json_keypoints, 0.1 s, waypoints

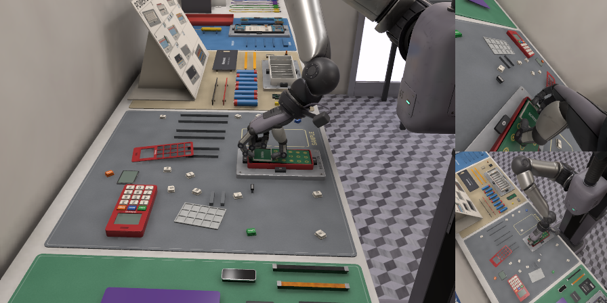R 391 18 23, 4 5 -100, 100 0 4, 20, tips 14 16 91, 14 62 91, 5 37 55, -8 35 49. Base. Camera 417 764 473, 5 -86 -50, -100 -6 -1
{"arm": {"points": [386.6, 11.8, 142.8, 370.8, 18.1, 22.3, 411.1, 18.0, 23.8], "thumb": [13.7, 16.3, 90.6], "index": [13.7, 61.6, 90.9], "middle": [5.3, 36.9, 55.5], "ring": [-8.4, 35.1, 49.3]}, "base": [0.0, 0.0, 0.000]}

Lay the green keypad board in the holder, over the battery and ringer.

{"arm": {"points": [387.2, 13.6, 141.7, 378.5, 18.3, 21.4, 404.1, 18.2, 22.2], "thumb": [13.4, 18.4, 89.7], "index": [13.8, 57.5, 89.8], "middle": [5.3, 36.9, 55.4], "ring": [-8.4, 35.1, 49.2]}, "base": [0.0, -0.1, 0.000]}
